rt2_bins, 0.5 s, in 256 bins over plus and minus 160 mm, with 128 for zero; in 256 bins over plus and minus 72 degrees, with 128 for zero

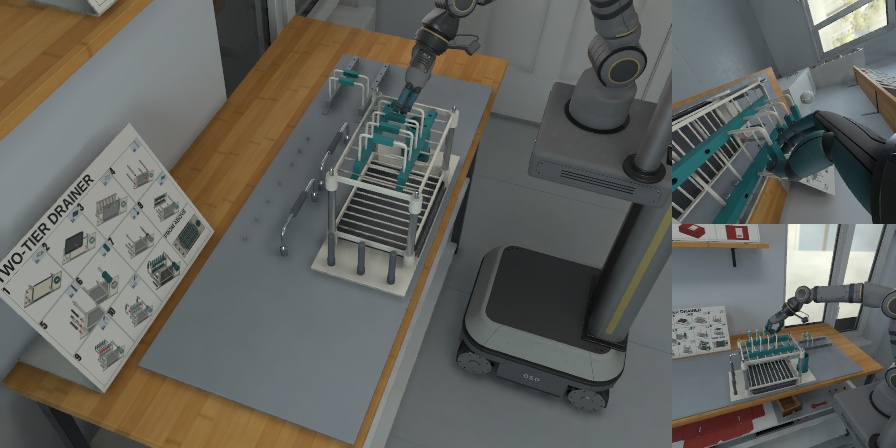R 434 378 296, 35 4 -94, -1 100 3, 17, tips 13 24 105, 20 54 105, 6 54 105. Base. Camera 159 1435 1141, 25 -63 -74, -93 -36 0

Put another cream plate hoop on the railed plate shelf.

0 129 124 149 128 128 128 188 128 126 128 128 130 128 128 130 128 128 128 128
